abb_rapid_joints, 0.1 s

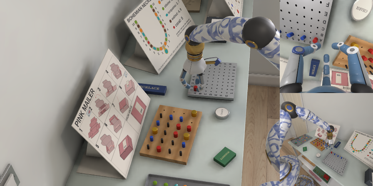R joints 9 38 -43 98 29 56 -118, 433 -308 904, 0 -2 -100, 56 83 -1, 34, tips 0 -25 147, 22 13 147, -22 13 146. Torso joints 498. Camera 641 924 2017, 1 -74 -67, -99 7 -10
MoveAbsJ [8.5,37.9,-42.6,97.5,29.4,55.6,-117.5], vmax, fine, tool0;
g_MoveTo 34.4;
Set_thumb [0.0,-25.4,146.5];
Set_index [21.8,12.7,146.6];
Set_middle [-21.5,12.8,146.2];
Set_torso [497.6];

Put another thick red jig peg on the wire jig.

MoveAbsJ [2.5,35.1,-41.6,101.3,27.7,54.0,-116.3], vmax, fine, tool0;
g_MoveTo 35.1;
Set_thumb [0.0,-25.8,146.4];
Set_index [21.7,12.5,146.1];
Set_middle [-21.9,12.8,146.1];
